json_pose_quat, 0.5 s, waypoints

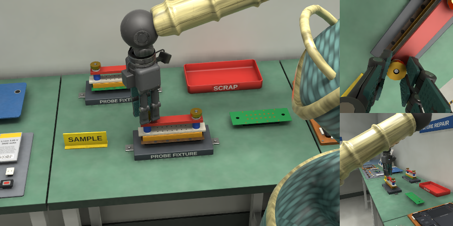R 709 -45 116, 0 -1 -100, -99 13 0, 25. Camera -243 524 963, 66 -44 -61, -57 -82 -3
{"arm": {"position": [0.709, -0.045, 0.116], "rotation": [0.002, 0.661, -0.750, 0.003], "gripper": 0.025}}

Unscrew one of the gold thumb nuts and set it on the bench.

{"arm": {"position": [0.710, -0.043, 0.115], "rotation": [0.002, 0.950, -0.313, 0.000], "gripper": 0.020}}
